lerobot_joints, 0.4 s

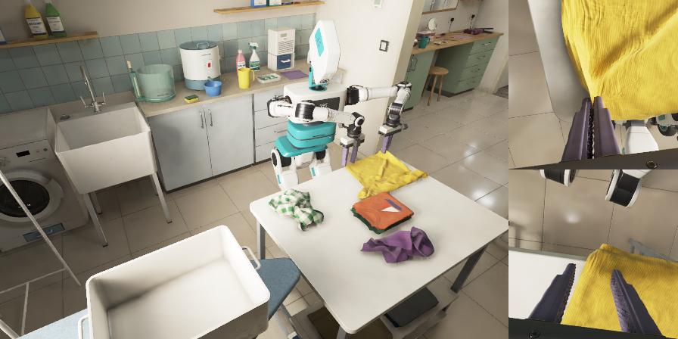R joints 109 -2 -106 97 -72 72 -97, 348 77 34, 0 0 -100, -18 98 0, 50. L joints 111 79 -108 130 -85 89 -119, 333 323 46, 0 0 -100, 18 -98 0, 3. Torso joints 260. Base. Camera 1493 -814 952, -78 24 -57, 31 95 -3
{"right_j1.pos": 109.0, "right_j2.pos": -2.1, "right_j3.pos": -106.2, "right_j4.pos": 96.5, "right_j5.pos": -72.2, "right_j6.pos": 71.8, "right_j7.pos": -97.3, "right_grip.pos": 39, "left_j1.pos": 111.1, "left_j2.pos": 78.6, "left_j3.pos": -108.3, "left_j4.pos": 129.5, "left_j5.pos": -85.1, "left_j6.pos": 89.3, "left_j7.pos": -119.1, "left_grip.pos": 3, "t1.pos": 259.9, "forward.pos": 0.0, "left.pos": 0.0, "turn_left.pos": 0.0}

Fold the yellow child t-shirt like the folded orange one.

{"right_j1.pos": 108.7, "right_j2.pos": -2.6, "right_j3.pos": -107.9, "right_j4.pos": 96.4, "right_j5.pos": -72.4, "right_j6.pos": 70.1, "right_j7.pos": -97.4, "right_grip.pos": 39, "left_j1.pos": 110.6, "left_j2.pos": 78.2, "left_j3.pos": -108.6, "left_j4.pos": 129.7, "left_j5.pos": -85.6, "left_j6.pos": 88.6, "left_j7.pos": -118.5, "left_grip.pos": 0, "t1.pos": 259.2, "forward.pos": 0.0, "left.pos": 0.0, "turn_left.pos": 0.0}
